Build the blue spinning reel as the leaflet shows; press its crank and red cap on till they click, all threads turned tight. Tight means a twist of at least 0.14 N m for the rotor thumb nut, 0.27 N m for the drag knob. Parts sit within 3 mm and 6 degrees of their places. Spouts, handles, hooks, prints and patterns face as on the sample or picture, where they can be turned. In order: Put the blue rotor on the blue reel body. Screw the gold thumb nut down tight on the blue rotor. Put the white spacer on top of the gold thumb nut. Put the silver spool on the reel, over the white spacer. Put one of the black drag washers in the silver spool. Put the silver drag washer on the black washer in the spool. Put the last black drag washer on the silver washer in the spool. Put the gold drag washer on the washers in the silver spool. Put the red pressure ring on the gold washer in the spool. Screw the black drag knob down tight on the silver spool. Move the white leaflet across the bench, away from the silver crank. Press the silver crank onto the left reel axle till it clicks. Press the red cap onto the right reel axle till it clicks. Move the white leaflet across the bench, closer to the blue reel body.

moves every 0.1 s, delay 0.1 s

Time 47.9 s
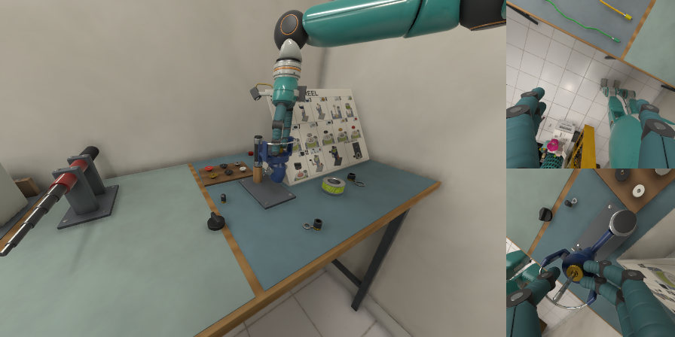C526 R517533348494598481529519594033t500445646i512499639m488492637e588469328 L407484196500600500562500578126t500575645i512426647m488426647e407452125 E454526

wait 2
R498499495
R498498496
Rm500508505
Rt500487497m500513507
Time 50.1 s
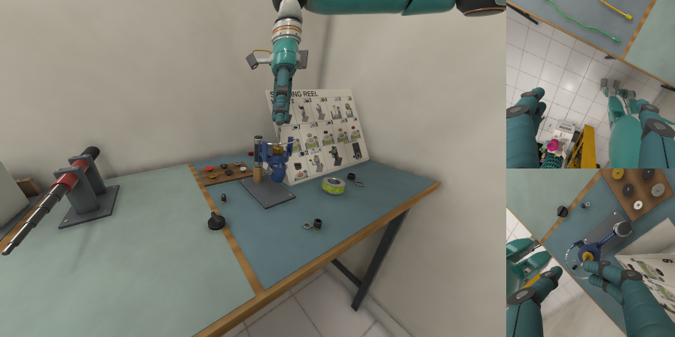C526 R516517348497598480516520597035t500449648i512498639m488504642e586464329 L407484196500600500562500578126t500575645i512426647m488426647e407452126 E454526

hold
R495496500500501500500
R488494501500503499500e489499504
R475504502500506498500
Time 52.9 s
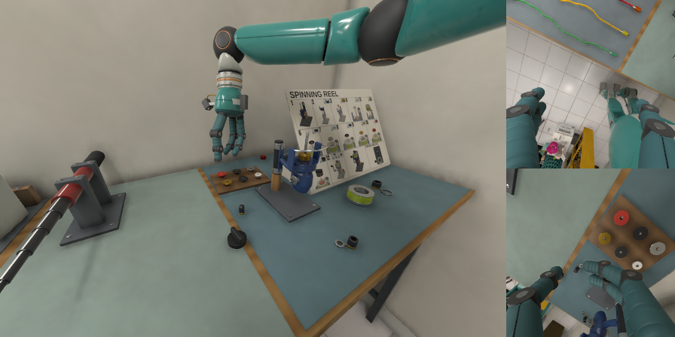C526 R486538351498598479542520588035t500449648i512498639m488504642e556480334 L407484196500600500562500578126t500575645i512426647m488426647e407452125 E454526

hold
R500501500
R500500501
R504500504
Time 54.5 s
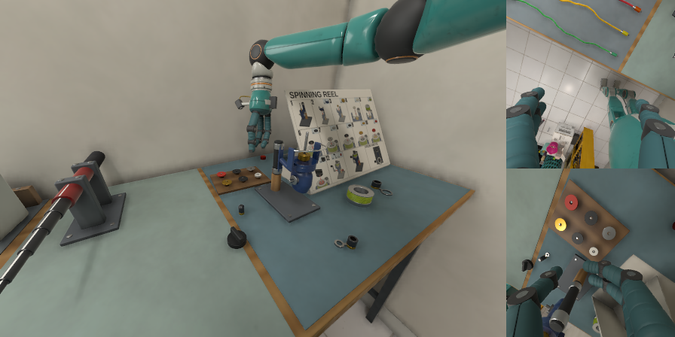C526 R505540370498598479542520588035t500449648i512498639m488504642e563479334 L407484196500600500562500578126t500575645i512426647m488426647e407452126 E454526

Re499496500
Re499490501
Re499485501
R500501500e498484501
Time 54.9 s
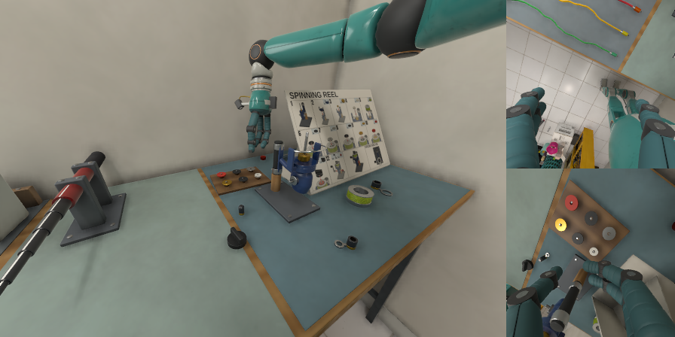C526 R505540370498598479542520589035t500449648i512498639m488504642e563477334 L407485196500600500562500578126t500575645i512426647m488426647e407452126 E454526

Re498482501
R500501500e497484501
Re497484501
Re496484500
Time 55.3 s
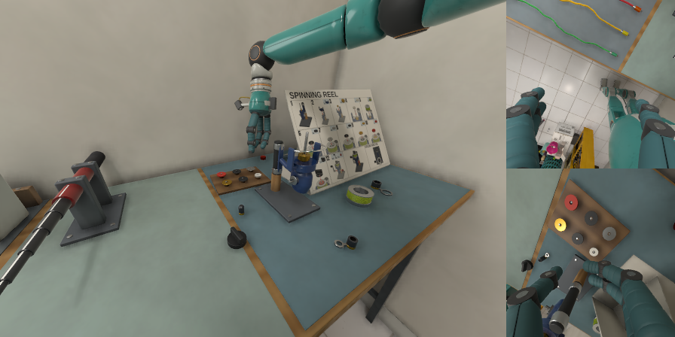C526 R505540370498598479542520589035t500449648i512498639m488504642e562470334 L407484196500600500562500578126t500575645i512426647m488426647e407452126 E454526

Re495485499
Re494485499
Re493486499
Re493486499
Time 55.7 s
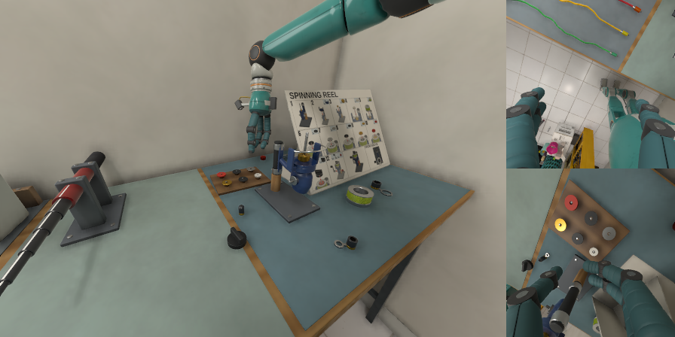C526 R505540370498598479542520589035t500449648i512498639m488504642e560463334 L407485196500600500562500578126t500575645i512426647m488426647e407452126 E454526

Re493486499
R500501499e492487499
Re491486498
Re490486498
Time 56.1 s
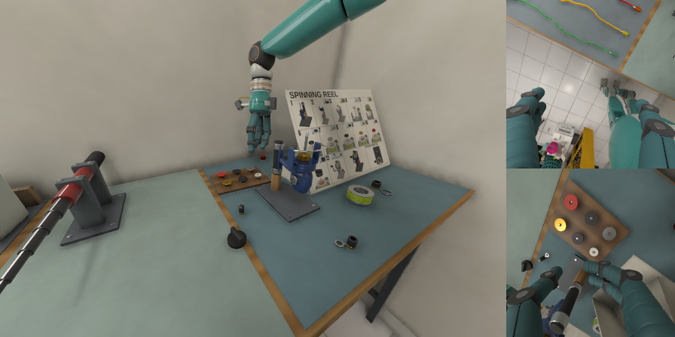C526 R505540370498598479542520589035t500449648i512498639m488504642e556457334 L407484196500600500562500578126t500575645i512426647m488426647e407452126 E454526

Re489488498
Re489489497
hold
hold
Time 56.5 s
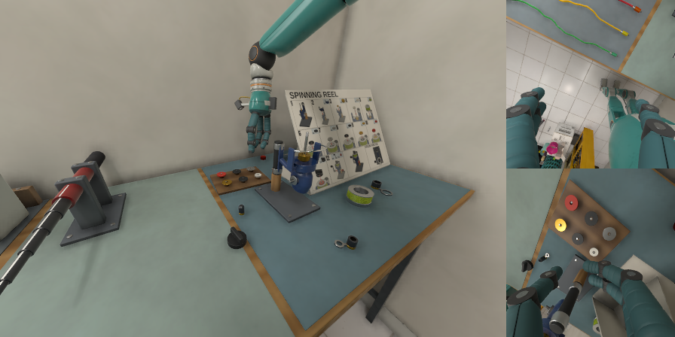C526 R505540370498598479542519589035t500449648i512498639m488504642e552451332 L407484196500600500562500578126t500575645i512426647m488426647e407452126 E454526

hold
hold
R499494500500496500500
R498491500500489501500e501501501
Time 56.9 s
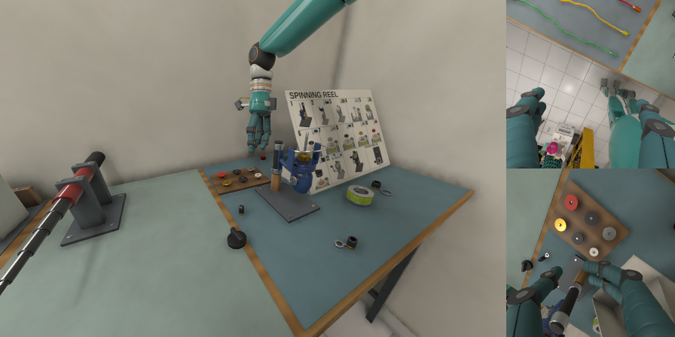C526 R505540370498598479541520589035t500449648i512498639m488504642e552451332 L407485196500600500562500578126t500575645i512426647m488426647e407452126 E454526

R496499500500478501500e499511503
R496510500500468501500
R494514501500463501500
R493513501501462502500
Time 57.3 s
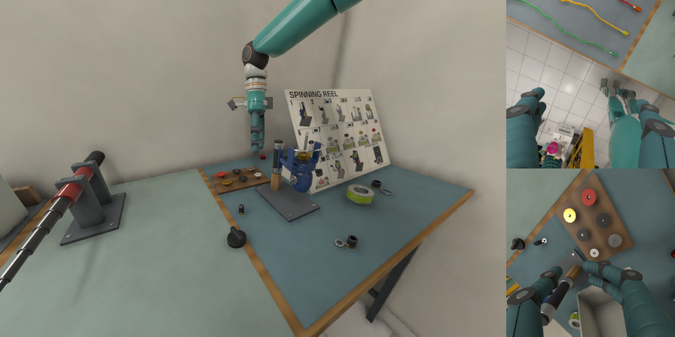C526 R503541370505598479505520598035t500449648i512498639m488504642e550454333 L407484196500600500562500578126t500575645i512426647m488426647e407452126 E454526

R494515499500461502500
R494515500500461502500e487509499
R494515500500462502500e487507499
R494514500499462501500
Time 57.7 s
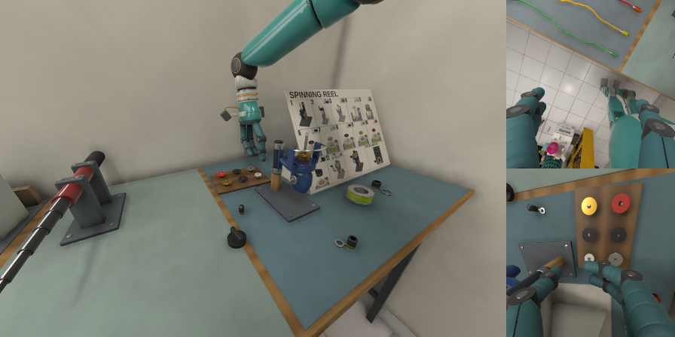C526 R501547371513598485449520584035t500449648i512498639m488504642e544460333 L407484196500600500562500578126t500575645i512426647m488426647e407452126 E454526

R495516500499462501500
R495516500499465501500
R496517500500475501500
R498518500500486501500
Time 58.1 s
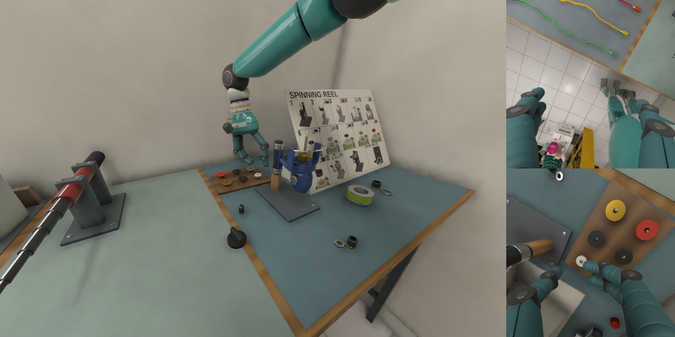C526 R499554371518598491413520545035t500449648i512498639m488504642e540464333 L407484196500600500562500578126t500575645i512426647m488426647e407452126 E454526

R499512500
R500504500500499500500
hold
R500500500
R500500500500500500500
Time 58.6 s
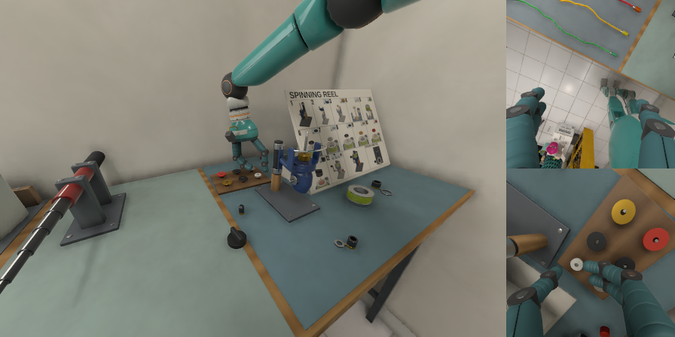C526 R498558371518598492410520538035t500449648i512498639m488504642e539467333 L407484196500600500562500578126t500575645i512426647m488426647e407452126 E454526

hold
R500500500
hold
R500501499
R503504497
R506507495e504497501
R505510496
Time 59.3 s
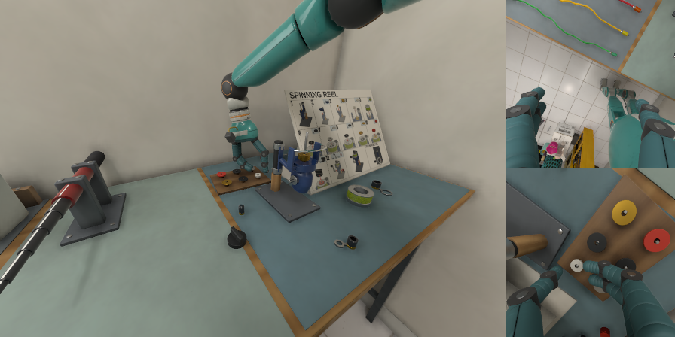C526 R499559370518598492409520538035t500449648i512498639m488504642e540467333 L407484196500600500562500578126t500575645i512426647m488426647e407452126 E454526

R502510499
R503508499
R503505499
hold
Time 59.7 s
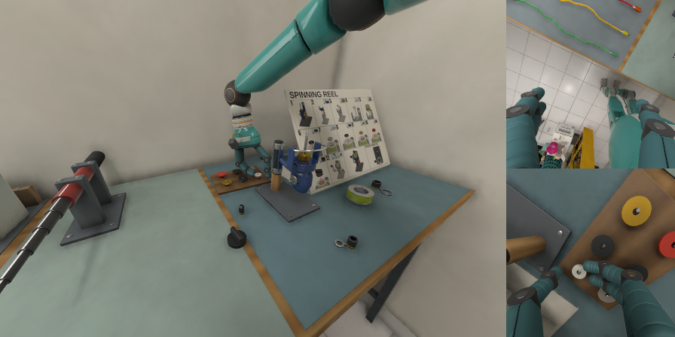C526 R501563369519598492410520538035t500449648i512498639m488504642e541468333 L407484196500600500562500578126t500575645i512426647m488426647e407452126 E454526

R501501500
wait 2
Rt500511501
hold
Rt500511500
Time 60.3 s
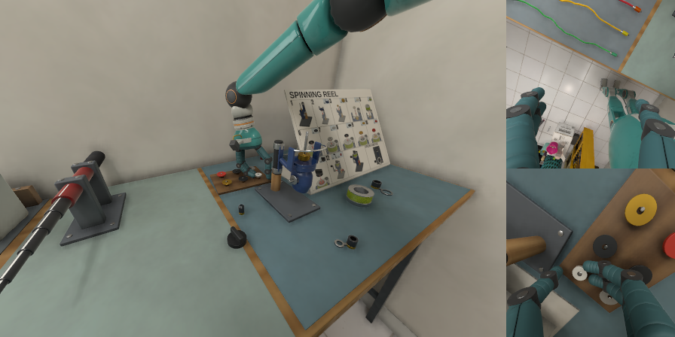C526 R501564369518598492410520538033t500451649i512498639m488504642e541468333 L407484196500600500562500578126t500575645i512426647m488426647e407452126 E454526

Rt500511500
Rt500511499
Rt500511499
Rt500508499
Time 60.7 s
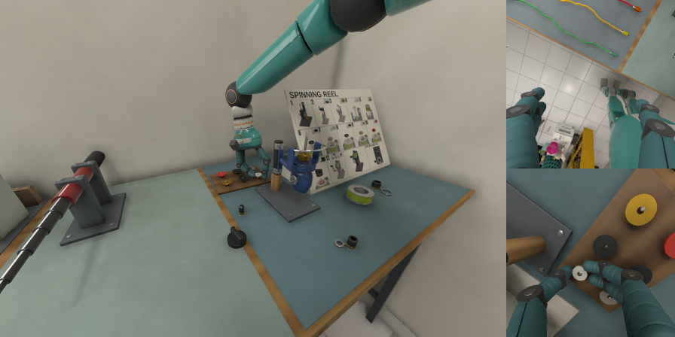C526 R501564369518598492410520538018t500466649i512498639m488504642e541468333 L407484196500600500562500578126t500575645i512426647m488426647e407452126 E454526

Rt500508498
Rt500508498i500499499
Rt500509498i500498498
Rt500510497i500496497
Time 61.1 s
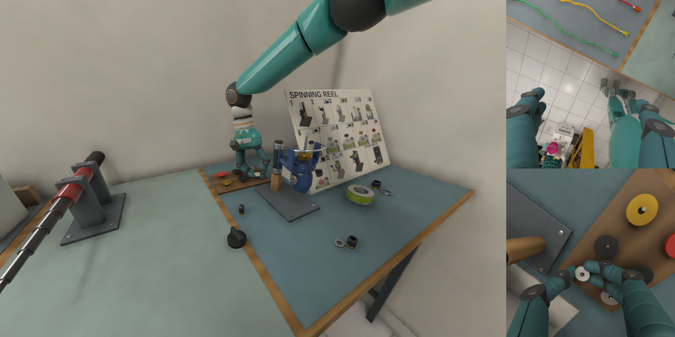C526 R501564369519598492410520538012t500472648i512499640m488504642e541468333 L407484196500600500562500578126t500575645i512426647m488426647e407452126 E454526

Rt500510497i500494497m500497498
Rm500496498
hold
R500497500
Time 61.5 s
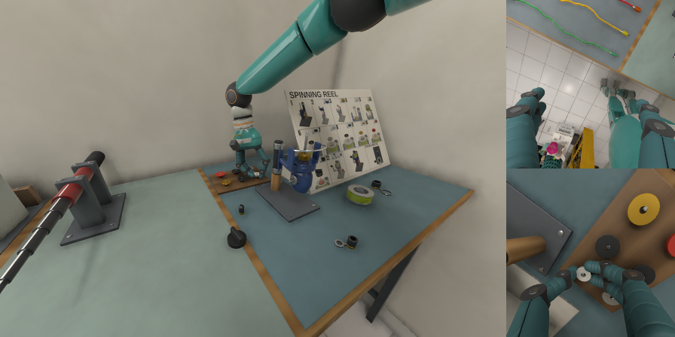C526 R501564369518598492410520538010t500474647i512499639m488504642e541468333 L407484196500600500562500578126t500575645i512426647m488426647e407452126 E454526

R500491500
R500481500
R500470500
R500461499e508475499
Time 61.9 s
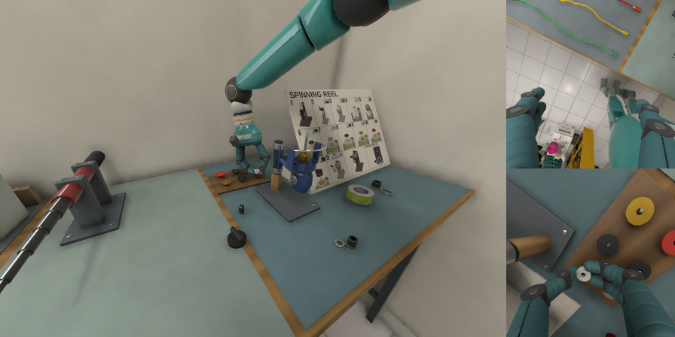C526 R501559369518598492410520538010t500474647i512499639m488504642e542466333 L407484196500600500562500578126t500575645i512426647m488426647e407452126 E454526

R500455499e508472498
R501452498e511473497
R505452494e515473496
R509455488500502500500
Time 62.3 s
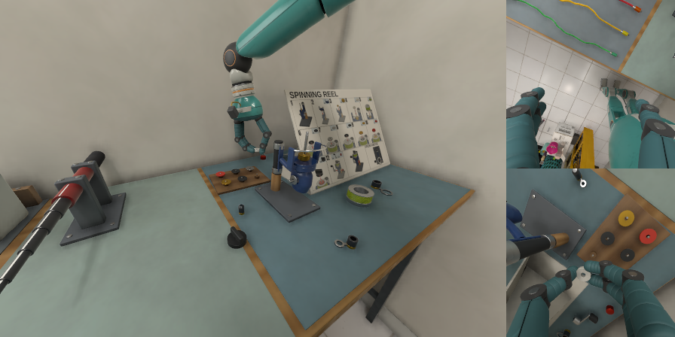C526 R501540368518598492410520538010t500474647i512499639m488504642e547454333 L407484196500600500562500578126t500575645i512426647m488426647e407452126 E454526

R515462478500505500500
R520470470499506499500
R523476465499507499500
R525482462500508500500e540485490
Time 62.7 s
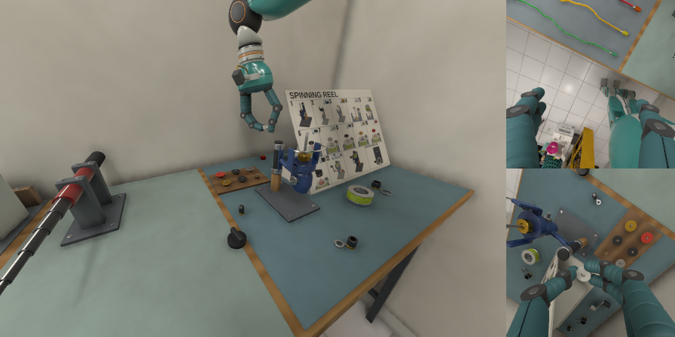C526 R507523359518598492412520543010t500474647i512499639m488504642e560443330 L407485196500600500562500578126t500575645i512426647m488426647e407452126 E454526

R526484461500508500500e538488489
R526486462499507500500e536494489
R524488464499507500500e534498489
R519493471499506499500e526500491
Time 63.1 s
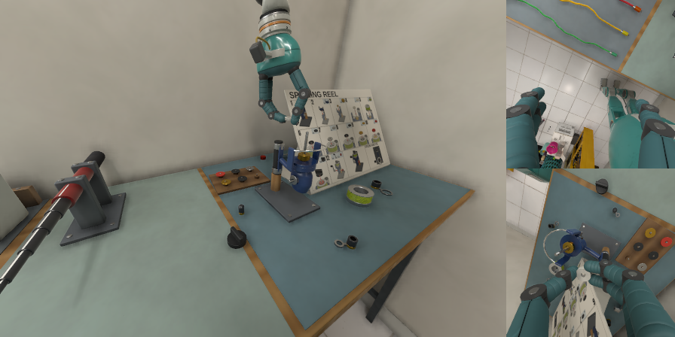C526 R518515342517598490417519553010t500474647i512499639m488504642e577438325 L407484196500600500562500578126t500575645i512426647m488426647e407452126 E454526

R511503484499503499500e512502496
R504509495
R501508499
R500504500499500500500
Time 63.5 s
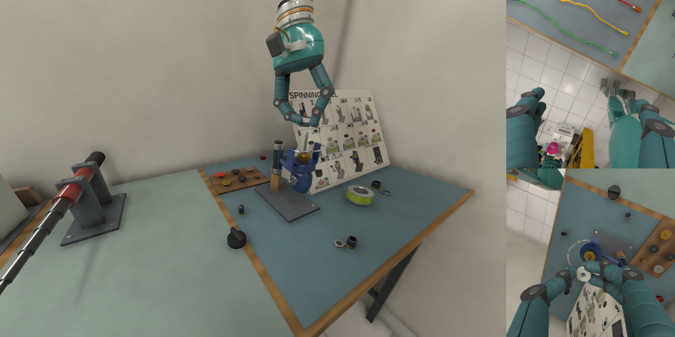C526 R524516334516598489421520557010t500474647i512499639m488504642e584439323 L407484196500600500562500578126t500575645i512426647m488426647e407452126 E454526

hold
hold
hold
R501504499500500499500
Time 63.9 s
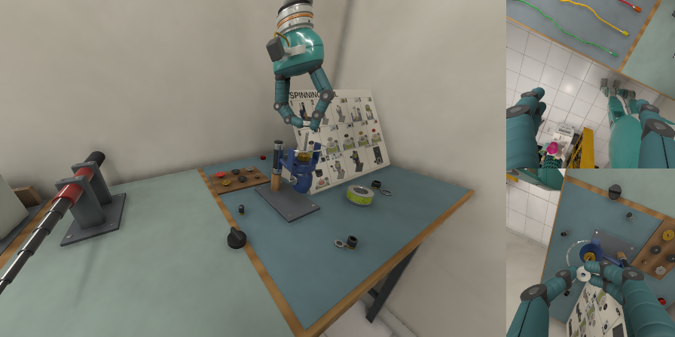C526 R524517334516598488421520557010t500474647i512499639m488504642e584439323 L407484196500600500562500578126t500575645i512426647m488426647e407452126 E454526

R502508498500500498500
R502509498
R502509499
R501512500
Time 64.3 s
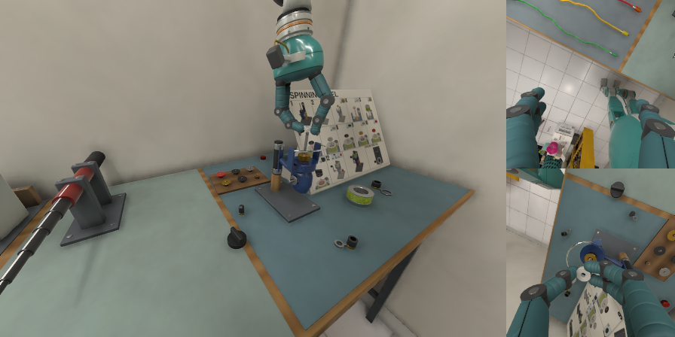C526 R525519333518598488421522557010t500474647i512499639m488504642e584440324 L407484196500600500562500578126t500575645i512426647m488426647e407452126 E454526

R500517500
R499519500
R499519500
R500516500
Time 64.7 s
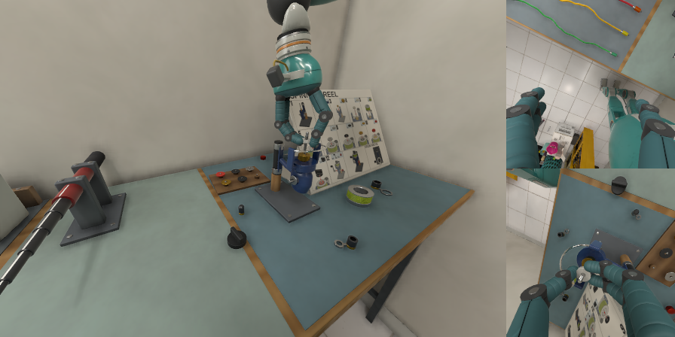C526 R525526333518598488421522557010t500474647i512499639m488504642e582441325 L407484196500600500562500578126t500575645i512426647m488426647e407452126 E454526

R500511500
R500506500
Rt500505498m500500501
Rt500506497i500496498
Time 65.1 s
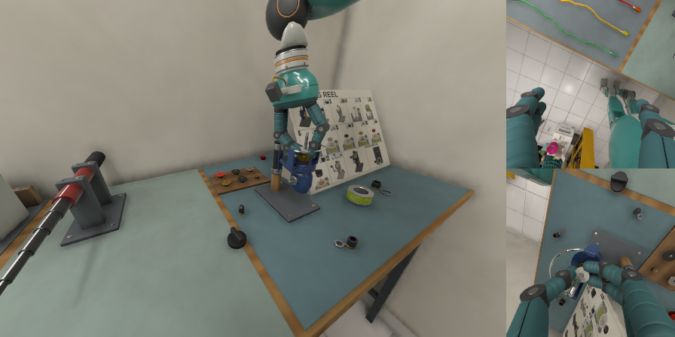C526 R525531334518598488421521557009t500473647i512498639m488502639e581442326 L407484196500600500562500578126t500575645i512426647m488426647e407452126 E454526

Rt500508497
Rt500495499i500500501m500500501
Rt500491500
Rt500489501
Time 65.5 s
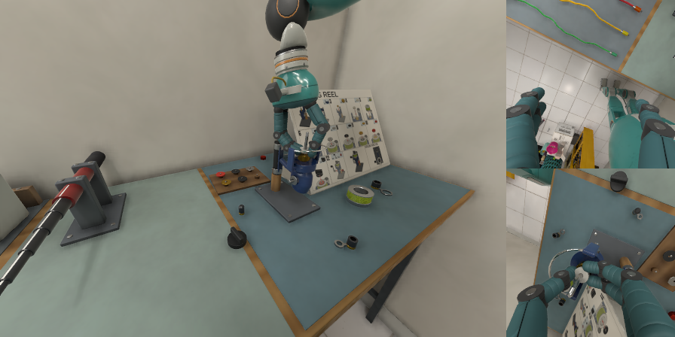C526 R525531334518598488421521557011t500471646i512497639m488501639e581442326 L407485196500600500562500578126t500575645i512426647m488426647e407452126 E454526

Rt500489501i500500499m500501501
Rt500490500i500501500
hold
Rt500496499m500501501
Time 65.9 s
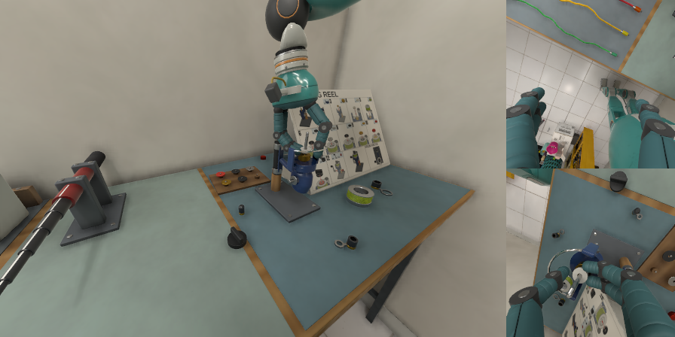C526 R524531334518598488421521557023t500458647i512497639m488500638e581443326 L407484196500600500562500578126t500575645i512426647m488426647e407452126 E454526

Rt500495499
Rt500494499
hold
Rt500493499
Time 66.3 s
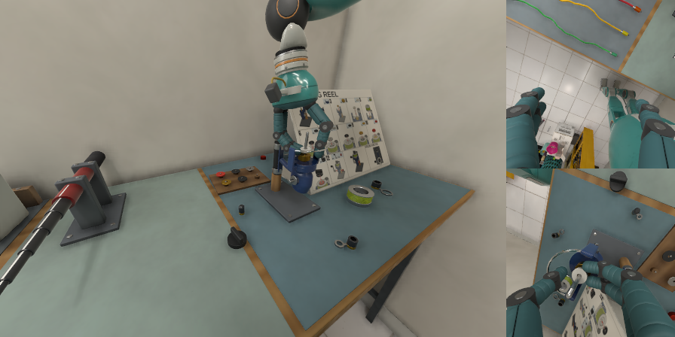C526 R524531334518598488421521557024t500457646i512497638m488500638e581443326 L407484196500600500562500578126t500575645i512426647m488426647e407452126 E454526

Rt500492499
Rt500492500
hold
R502497499
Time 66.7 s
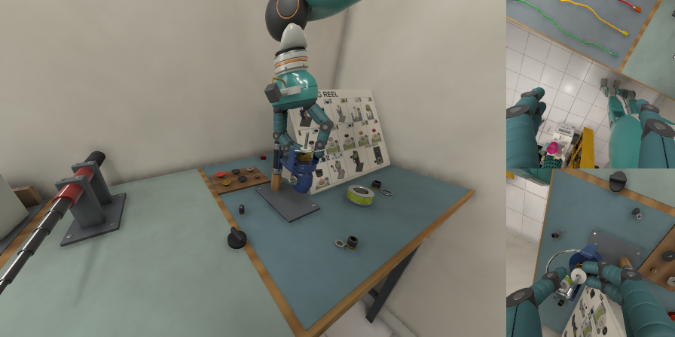C526 R524531334518598488421521557025t500456646i512497638m488499638e581443326 L407484196500600500562500578126t500575645i512426647m488426647e407452126 E454526

R501491499t500500501
R501480499e504493496
R501470499e506490494
R501469500
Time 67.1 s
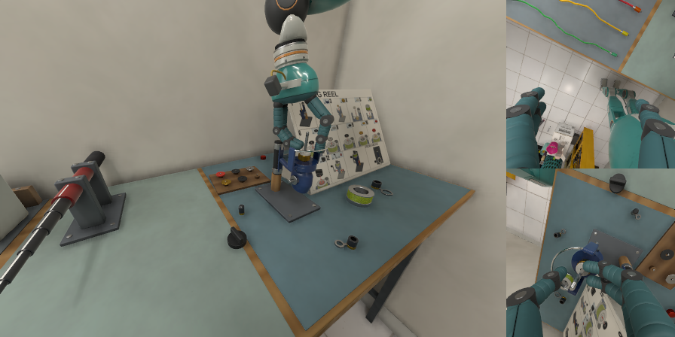C526 R524527334518598488421522557026t500457647i512498639m488501639e581441325 L407484196500600500562500578126t500575645i512426647m488426647e407452125 E454526

R500475500t500501499
R500485500t500502499
Rt500503499
hold
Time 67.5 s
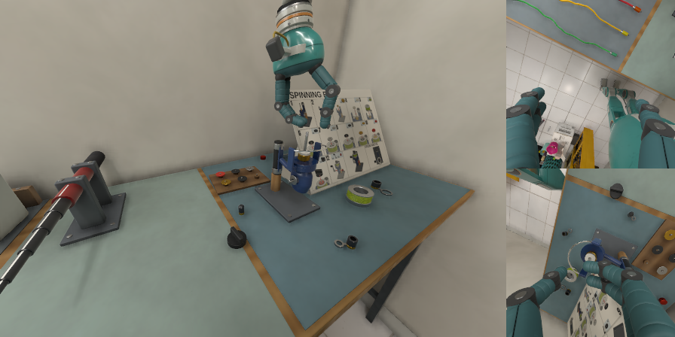C526 R524516334518598488421521557025t500457646i512498639m488501639e584439323 L407484196500600500562500578126t500575645i512426647m488426647e407452126 E454526

hold
R502492502t500511500i500513505m500513505
R507482505t500502500i500540508m500537508
R518478513t500495500i500538507m500536507
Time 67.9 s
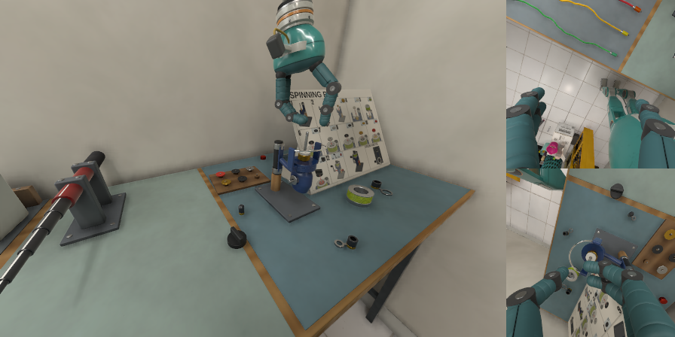C526 R525514334518598488421522557024t500461646i512500640m488503640e584438323 L407484196500600500562500578126t500575645i512426647m488426647e407452126 E454526

R529481520501501501500i500532503m500529503
R535501516502504502500m500515500
R537523508503507503500m500507499
R536536502503508504500
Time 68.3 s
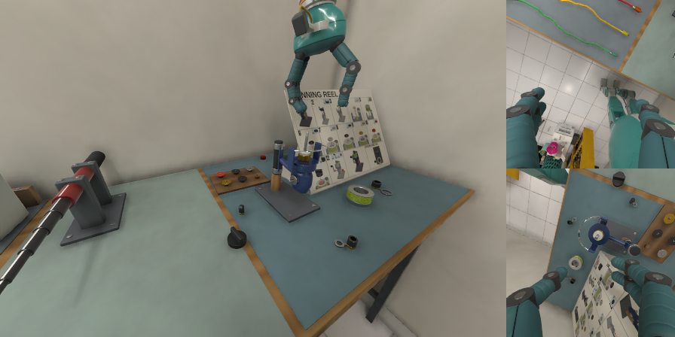C526 R536509340516598489422519560066t500457646i512540647m488540647e595441318 L407484196500600500562500578126t500575645i512426647m488426647e407452126 E454526

R533540499504508505500
R532541498504508505500
R532541497504509504500
R531540497504509504500
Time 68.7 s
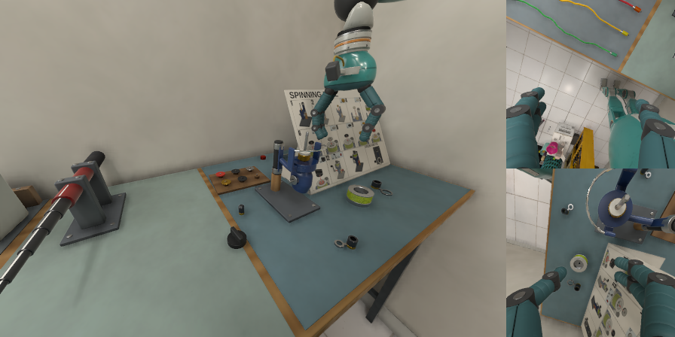C526 R551526340508599493429511570069t500456646i512543647m488543647e610448310 L407484196500600500562500578126t500575645i512426647m488426647e407452126 E454526

R531540498505508504500
R530540498505508504500
R527538498504507503500
R518531499502504502500e499495500
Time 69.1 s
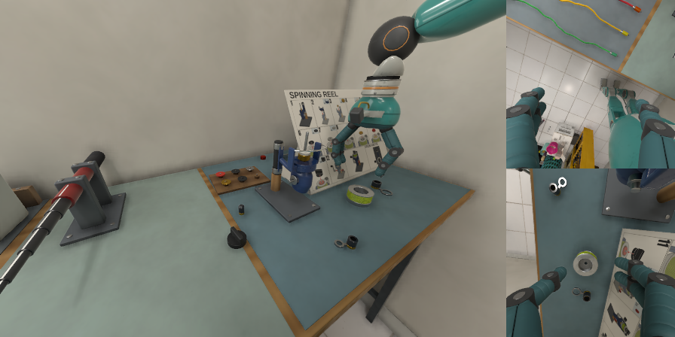C526 R565544339501600499439502579069t500456646i512543647m488543647e618450302 L407484196500600500562500578126t500575645i512426647m488426647e407452126 E454526

R508522500501502501500e493494507
R501512500
R499505500
R500501500
